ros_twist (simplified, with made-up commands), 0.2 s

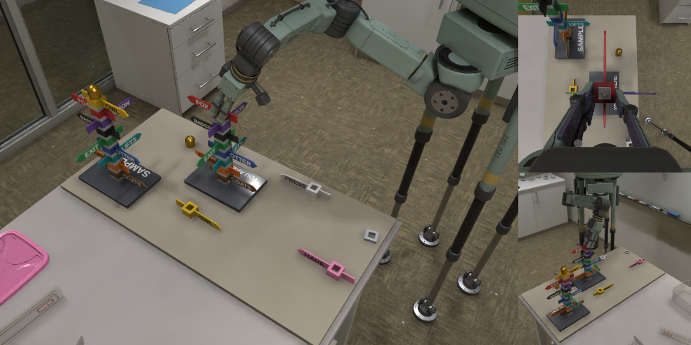R 800 -176 1047, 22 -38 -90, -87 -50 0, 33. Base. Camera 1128 726 1802, -30 -63 -72, -90 43 0

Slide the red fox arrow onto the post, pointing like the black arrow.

twist: {linear: {x: -0.001, y: 0.000, z: -0.015}, angular: {x: 0.00, y: 0.00, z: 0.00}}
gripper: {position: 0.048}
cmd_vel: {linear: {x: 0.000, y: 0.000}, angular: {z: 0.00}}
